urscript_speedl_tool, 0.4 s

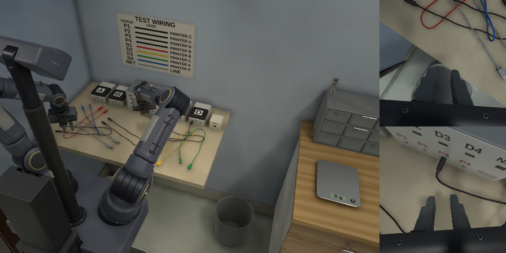R -203 1039 1277, -7 91 42, 98 0 18, 22. L -523 977 1078, -4 98 21, 98 0 20, 24. Base. Camera 1116, 2 66 75, 100 -3 0

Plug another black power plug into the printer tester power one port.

speedl(in_tool([-0.101, 0.013, -0.048, 0.59, 0.00, -1.27]), a=5) # right
rq_move(205) # right
speedl(in_tool([0.000, 0.001, 0.000, 0.00, 0.00, 0.00]), a=5) # left
rq_move(200) # left
set_base([0.000, 0.000, 0.000])
